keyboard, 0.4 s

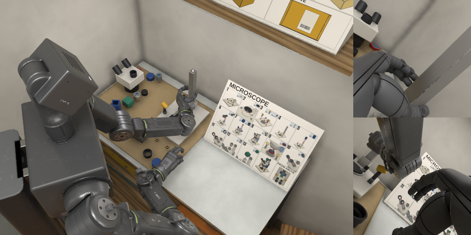R -5 1190 739, 44 75 50, 43 -66 61, 55, tips 13 6 104, 20 73 105, 5 73 106, -8 34 55, -18 32 50. L 61 1140 1064, 59 9 80, 80 2 -59, 38, tips 13 -14 104, 20 -64 106, 6 -65 106, -8 -34 50, -18 -34 46. Base. Camera 1278, 0 78 62, 100 0 0

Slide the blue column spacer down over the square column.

L> a5 r5 s7 ring 0 0 1 little 0 1 1
